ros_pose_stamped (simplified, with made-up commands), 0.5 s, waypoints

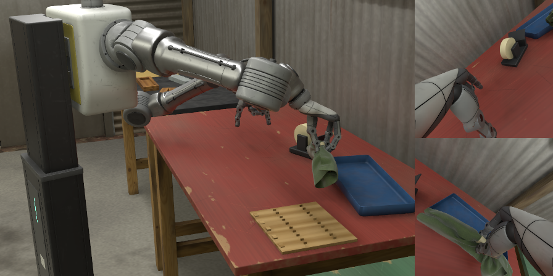R 552 -412 124, 0 -11 -99, 89 -46 5, 6, tips 15 32 136, 26 54 136, 2 55 137, -12 52 129. L 625 56 75, 0 0 -100, -93 36 0, 65, tips 10 5 133, 16 -107 136, 7 -47 80, -11 -44 71. Base. Camera -512 -1650 680, 46 83 -31, 87 -50 -4
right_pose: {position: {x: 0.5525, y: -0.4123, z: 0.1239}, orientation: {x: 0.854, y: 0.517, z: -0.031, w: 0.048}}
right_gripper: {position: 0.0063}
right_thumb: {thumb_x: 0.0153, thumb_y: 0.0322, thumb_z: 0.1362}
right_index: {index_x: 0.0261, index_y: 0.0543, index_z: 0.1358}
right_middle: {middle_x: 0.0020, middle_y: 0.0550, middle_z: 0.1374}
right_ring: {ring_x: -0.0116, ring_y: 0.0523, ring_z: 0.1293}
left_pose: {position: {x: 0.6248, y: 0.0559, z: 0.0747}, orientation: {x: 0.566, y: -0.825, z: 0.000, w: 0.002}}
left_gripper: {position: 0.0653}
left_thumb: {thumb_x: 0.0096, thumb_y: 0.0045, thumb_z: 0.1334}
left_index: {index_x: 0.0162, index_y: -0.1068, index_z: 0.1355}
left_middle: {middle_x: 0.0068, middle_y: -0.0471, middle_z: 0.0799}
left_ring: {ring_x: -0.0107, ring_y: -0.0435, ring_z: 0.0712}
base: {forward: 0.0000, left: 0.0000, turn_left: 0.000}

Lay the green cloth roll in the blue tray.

right_pose: {position: {x: 0.6475, y: -0.4825, z: 0.1226}, orientation: {x: 0.854, y: 0.517, z: -0.029, w: 0.050}}
right_gripper: {position: 0.0000}
right_thumb: {thumb_x: 0.0215, thumb_y: 0.0747, thumb_z: 0.1179}
right_index: {index_x: 0.0200, index_y: 0.0344, index_z: 0.1264}
right_middle: {middle_x: 0.0059, middle_y: 0.0418, middle_z: 0.1300}
right_ring: {ring_x: -0.0113, ring_y: 0.0518, ring_z: 0.1290}
left_pose: {position: {x: 0.6247, y: 0.0561, z: 0.0745}, orientation: {x: 0.566, y: -0.825, z: 0.000, w: 0.002}}
left_gripper: {position: 0.0654}
left_thumb: {thumb_x: 0.0093, thumb_y: 0.0047, thumb_z: 0.1333}
left_index: {index_x: 0.0163, index_y: -0.1071, index_z: 0.1355}
left_middle: {middle_x: 0.0068, middle_y: -0.0473, middle_z: 0.0802}
left_ring: {ring_x: -0.0107, ring_y: -0.0434, ring_z: 0.0710}
